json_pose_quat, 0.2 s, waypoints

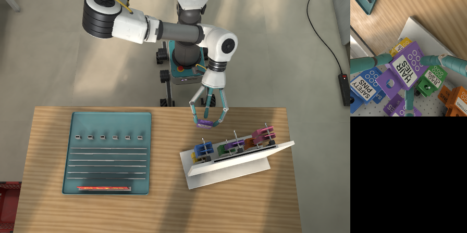R 624 -25 204, 64 -18 -75, -11 94 -32, 54, tips 0 -36 199, 24 14 198, -31 20 199. Base. Camera 890 -165 1139, -30 3 -95, 10 100 0
{"arm": {"position": [0.624, -0.025, 0.204], "rotation": [0.328, -0.107, 0.929, -0.136], "gripper": 0.054, "thumb": [0.000, -0.036, 0.199], "index": [0.024, 0.014, 0.198], "middle": [-0.031, 0.020, 0.199]}, "base": [0.000, 0.000, 0.000]}

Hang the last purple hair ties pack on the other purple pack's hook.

{"arm": {"position": [0.639, 0.031, 0.245], "rotation": [0.377, -0.260, 0.885, -0.088], "gripper": 0.039, "thumb": [0.000, -0.030, 0.198], "middle": [-0.025, 0.011, 0.198]}}
